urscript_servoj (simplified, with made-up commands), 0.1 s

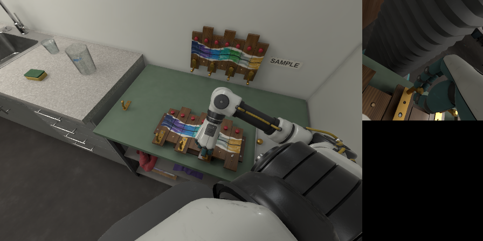R joints -11 55 128 93 -100 -88, 236 -277 98, 2 4 -100, -57 82 2, 7, tips 16 34 124, 24 56 126, 7 57 125, -10 43 55, -22 41 51. Torso joints 441. Base. Head -31 54. Camera 53 -43 685, 50 -30 -81, -52 -85 0
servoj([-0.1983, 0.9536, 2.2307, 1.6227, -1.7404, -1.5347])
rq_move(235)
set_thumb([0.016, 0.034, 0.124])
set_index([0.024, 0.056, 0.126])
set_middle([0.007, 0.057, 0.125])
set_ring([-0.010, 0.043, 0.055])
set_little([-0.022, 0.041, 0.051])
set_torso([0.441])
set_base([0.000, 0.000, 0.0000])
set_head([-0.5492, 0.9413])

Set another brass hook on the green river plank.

servoj([-0.2037, 0.9649, 2.2306, 1.6294, -1.7243, -1.5377])
rq_move(255)
set_thumb([0.017, 0.044, 0.121])
set_index([0.023, 0.051, 0.124])
set_middle([0.006, 0.053, 0.123])
set_ring([-0.010, 0.044, 0.055])
set_little([-0.021, 0.041, 0.051])
set_base([0.000, 0.000, 0.0001])
